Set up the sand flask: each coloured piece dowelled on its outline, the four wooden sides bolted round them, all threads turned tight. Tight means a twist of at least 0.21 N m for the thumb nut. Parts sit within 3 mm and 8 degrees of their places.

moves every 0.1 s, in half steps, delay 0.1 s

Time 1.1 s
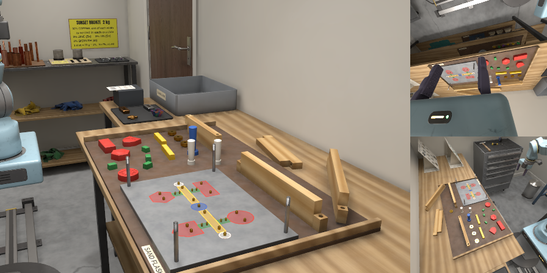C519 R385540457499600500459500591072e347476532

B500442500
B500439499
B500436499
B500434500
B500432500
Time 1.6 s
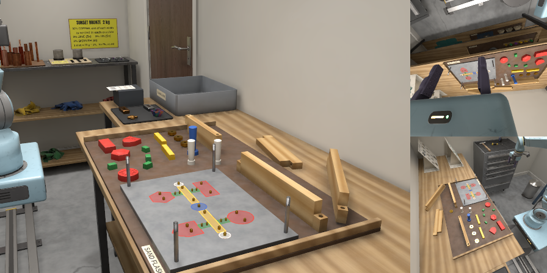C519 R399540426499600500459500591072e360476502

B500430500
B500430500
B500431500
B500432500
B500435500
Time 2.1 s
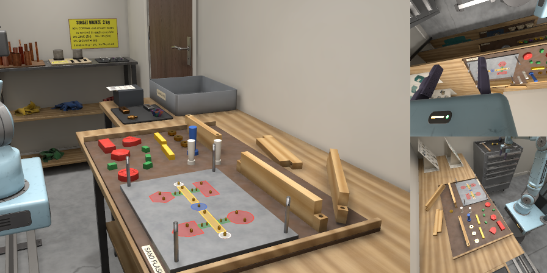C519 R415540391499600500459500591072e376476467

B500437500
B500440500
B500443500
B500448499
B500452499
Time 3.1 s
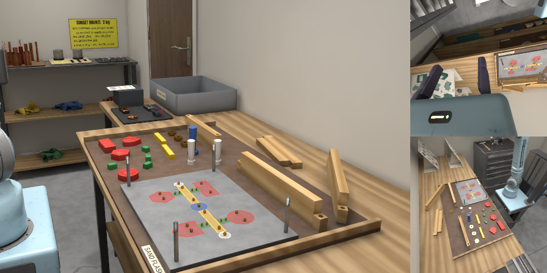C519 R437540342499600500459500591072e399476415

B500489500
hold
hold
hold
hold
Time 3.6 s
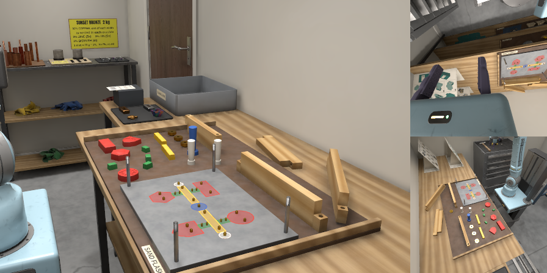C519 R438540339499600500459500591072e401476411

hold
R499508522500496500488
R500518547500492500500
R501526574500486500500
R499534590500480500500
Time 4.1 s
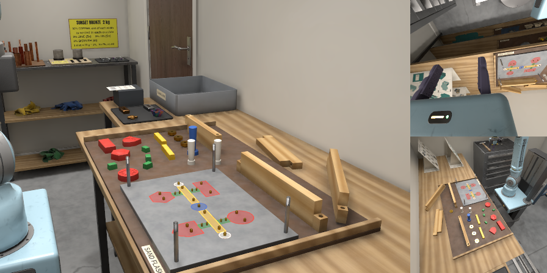C519 R439542346499600500455500589072e399475414

R500540606500476500500
R500542616500472500500
R500542616500468500500
R499544618500466500500
R502544617502466500500
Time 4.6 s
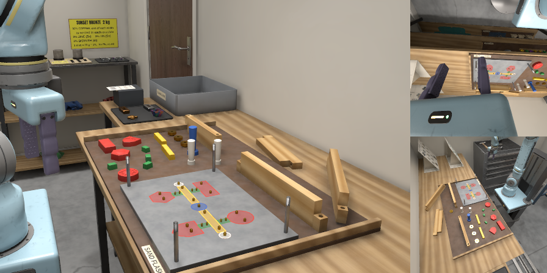C519 R439554376499600499433500575060e383474427

R501544619502462500500
R500544615500462500500
R499544618500462498500
R501544619502462498500
R502544617502462500500e499500504
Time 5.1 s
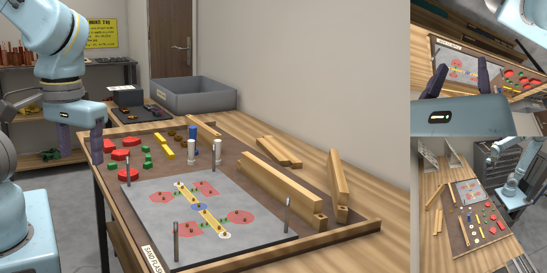C519 R439566409500600499411500546060e372475432

R512544617500460500500
R519542621500462500500
R517544624502462500500
R511544623502464500500
R499542620502466498500
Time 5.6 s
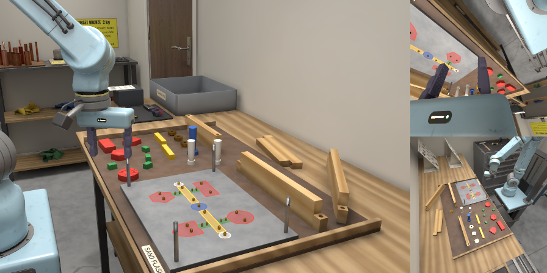C519 R442578442499600499401500511060e379474431

R491544619502468498500
R488544614502470500500
R493544611502472500500
R497546602502476500500
R502546586502482500500
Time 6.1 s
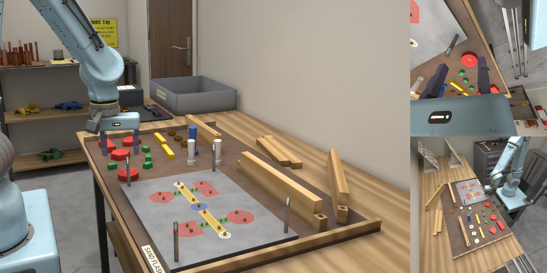C519 R440590473500600499402500481060e401475435

R504544556502490500500
R504538529502496498500
R502522511500498498500
R502508502
hold
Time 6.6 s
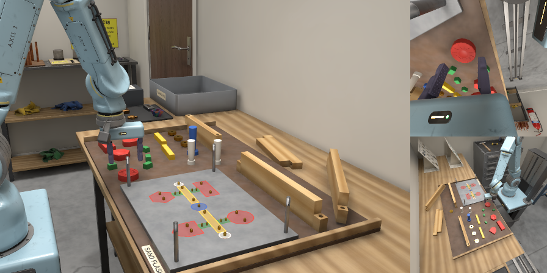C519 R440599483500600500403500474060e418480444

hold
hold
R504516501502502502500
R507534504
R507540504
R502534502
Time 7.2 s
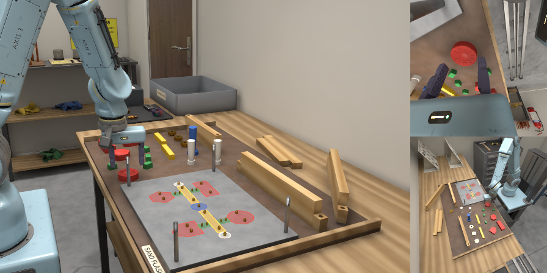C519 R441603483499600500403499475060e422482446

R502524502
R503512503
hold
R502500500
R500500500500502500483
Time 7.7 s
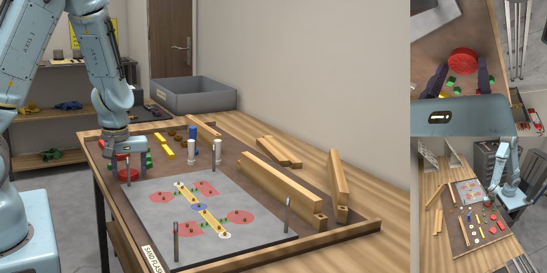C519 R442609484499600500403499475060e426485450

hold
hold
hold
hold
hold
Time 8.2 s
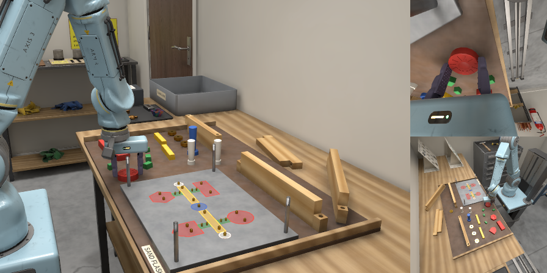C519 R442609484499600500403499476051e426485450

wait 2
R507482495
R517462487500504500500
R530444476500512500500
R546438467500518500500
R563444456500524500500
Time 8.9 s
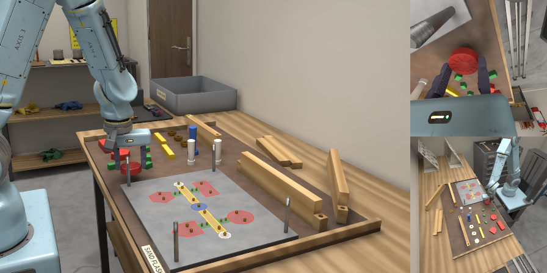C519 R446601481499600500402499480051e422481443

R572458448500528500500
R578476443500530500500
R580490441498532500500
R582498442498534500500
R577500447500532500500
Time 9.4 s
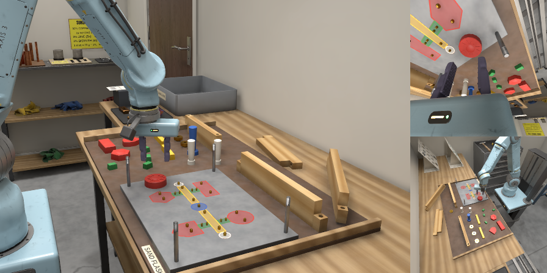C519 R465592467499600500400499507043e421480434

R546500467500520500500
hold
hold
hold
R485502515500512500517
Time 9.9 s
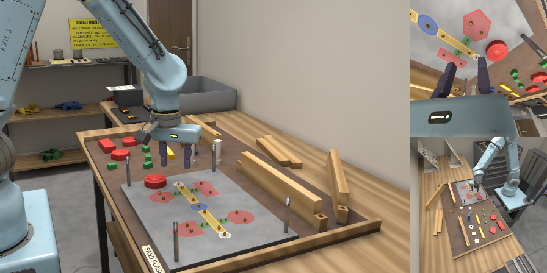C519 R476592459499600500402499522043e426481432

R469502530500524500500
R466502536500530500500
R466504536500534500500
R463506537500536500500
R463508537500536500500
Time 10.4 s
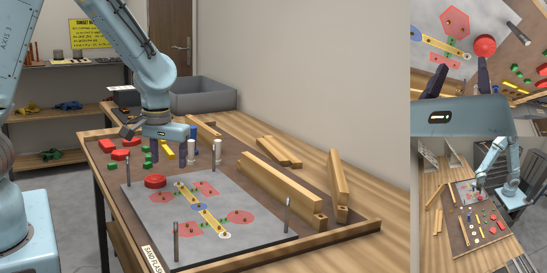C519 R469592466500600500410499543060e423481436

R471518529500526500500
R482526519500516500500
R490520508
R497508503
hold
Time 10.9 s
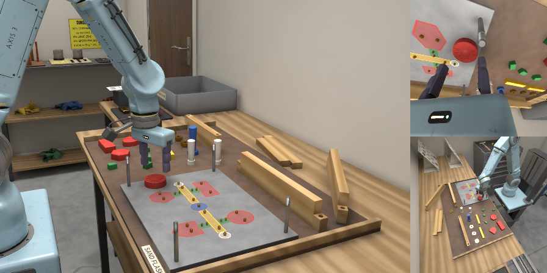C519 R462597473500600500421500561060e423481441

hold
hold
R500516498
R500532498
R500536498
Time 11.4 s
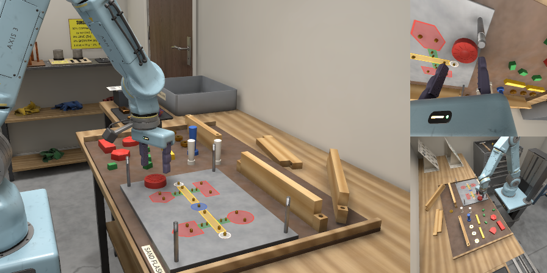C519 R462598473500600500421500561060e424482441

R500532500
R500522498
R502512498
hold
hold
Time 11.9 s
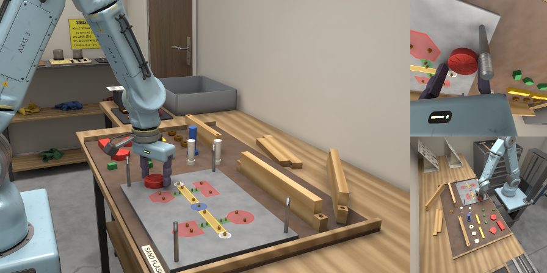C519 R462605473500600500421499561060e430485444

R500500498498500500483
hold
R500500500500500500500
hold
hold
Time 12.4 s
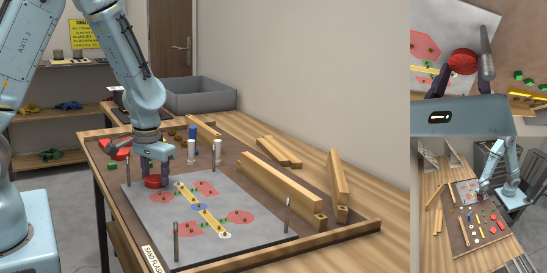C519 R463606472500600500421500561052e430485444

hold
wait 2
R505482497
R514466493500504500500
R534462476500512500500
R555470461500518500500
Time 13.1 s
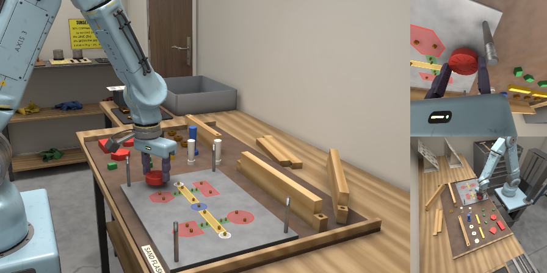C519 R464602472500600500421500562052e427483442

R570482449500524500500
R577494447500528500500
R581498446500530500500
R580500443500532500500
R579500445500534500500
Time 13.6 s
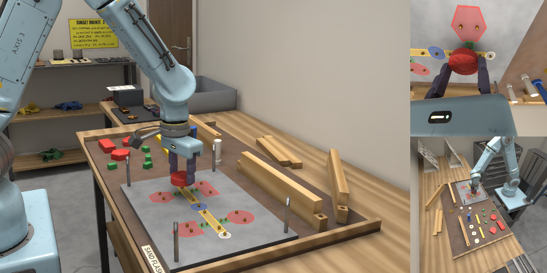C519 R483597458499600500438500578052e433485436

R577500447500532500500
R579500445500530500500
R580502443500530498500
R572508450500526498500
R562512458500520500500
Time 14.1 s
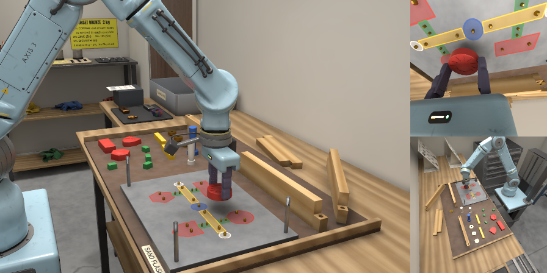C519 R504598443499600500464500593052e444492431

R543520472500512500500
R519526486
R505518495
hold
hold
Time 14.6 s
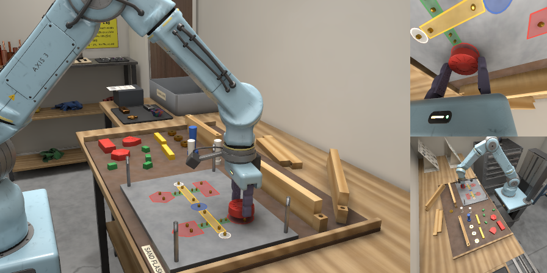C519 R514603436500600500474499596052e452498429

hold
hold
R500502502500502500500
R498504502
R498506500498502500500
R500508500
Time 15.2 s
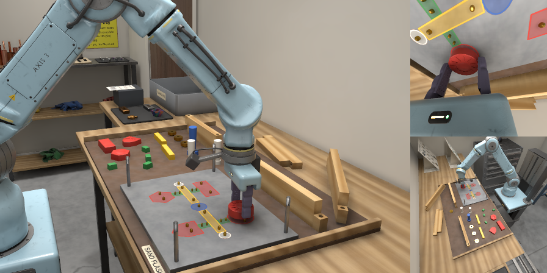C519 R514603436500600500475500597052e453498429

R500508502500500500500
R500508500
R500508500
R500508500
R500504500
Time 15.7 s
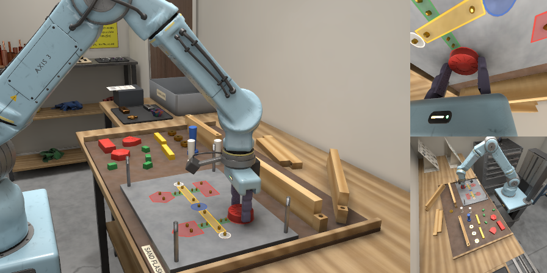C519 R514606436500600500475500597052e454499429

hold
hold
R500504500502500500510
R500504500500500500505
hold
R500498502
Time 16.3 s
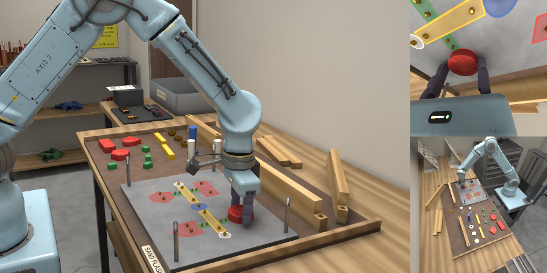C519 R514606436500600500475500597058e454499430

R500486500
R500464502
R486448516500496500500
R461446539500488500500
R438458562500478500500
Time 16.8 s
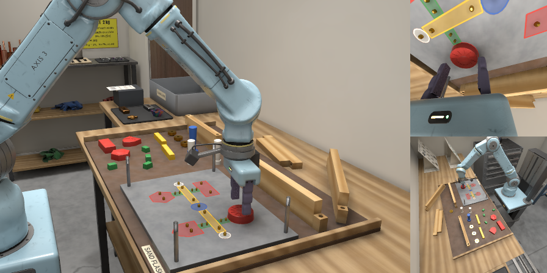C519 R513600437500600500474500597057e450496430

R422480578500470500500
R414496588500464500500
R409500591500462500500
R409500589500460502500
R410500587500456502500
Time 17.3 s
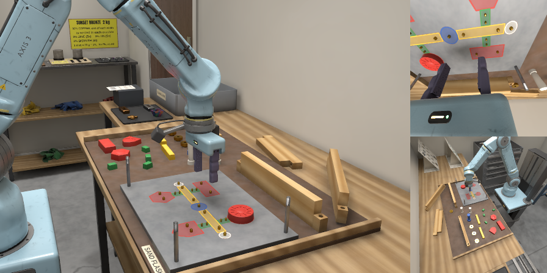C519 R492594459501600500447501585057e435487437

R411500590500454500500
R411500590500454500500
R409500591502454500500
R412500586502456502500
R412500588500456502500
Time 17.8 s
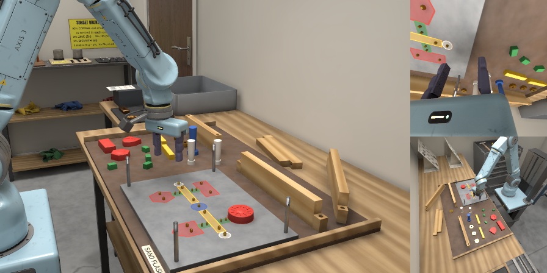C519 R467594484500600500416500555057e426483445

R411500593500456500500
R411500592500460500500
R412502588500464500500e494508540
R417506583500468500500e497512542
R427514572502474502500e498516549
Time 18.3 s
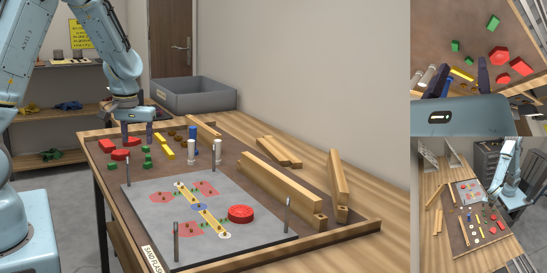C519 R443594509500600499402500518057e421484456

R448522552502482502500e501518545
R469532530500490500500e506518538
R489528512500496500500
R497514503
R500504500
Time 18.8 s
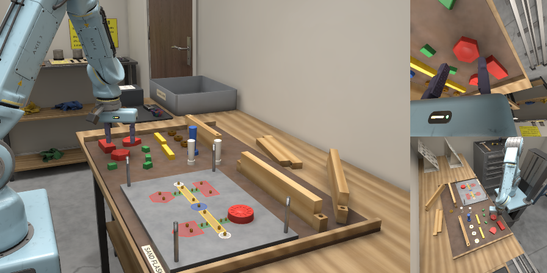C519 R430600521500600499400500503057e422488467

hold
hold
R500516500500500498500
R500530498502500498500
R500534498
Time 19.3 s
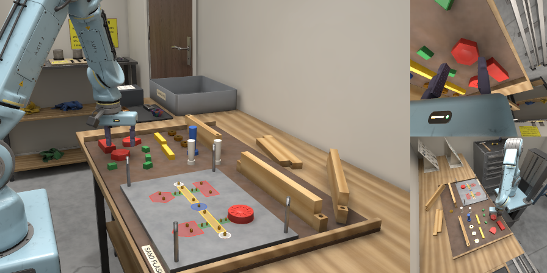C519 R430603521500600500400500503057e422489468

R500532498
R502522500
R502510500
hold
hold
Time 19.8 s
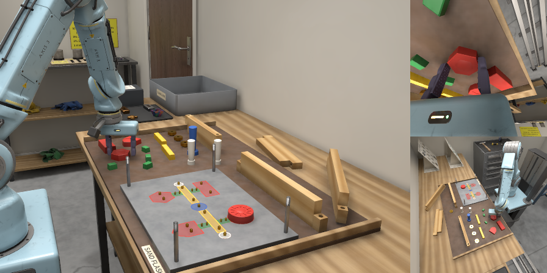C519 R431609521500600500400500503057e424492472

R502500500500500500483
hold
hold
hold
hold
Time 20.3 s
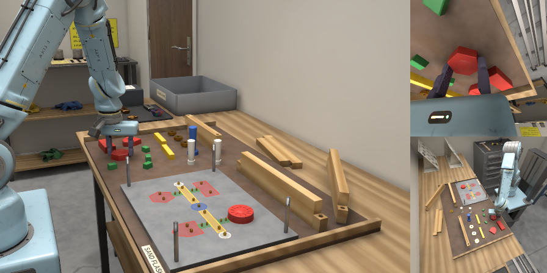C519 R431609521500600500400500503048e425492472

hold
R504482493
R510460482500504500500
R520442463500510500500
R529436449500514500500
R539444433500518500500
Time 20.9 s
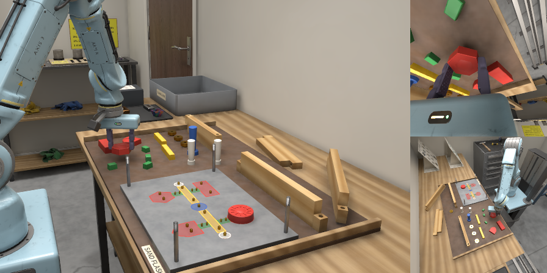C519 R433601517500600501400500506048e422488465

R545460422498520500500
R549478412498522502500
R552490411500524500500
R553496413500526500500
R554498409498526500500
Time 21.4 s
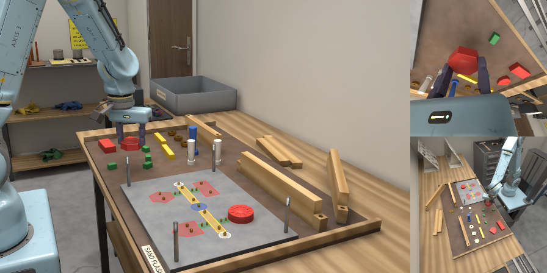C519 R445592495500600500403500526048e417480447

R552500409498526500500
R552502409500526500500
R554506411500524500500
R551514413500520500500
R545530424498518500500
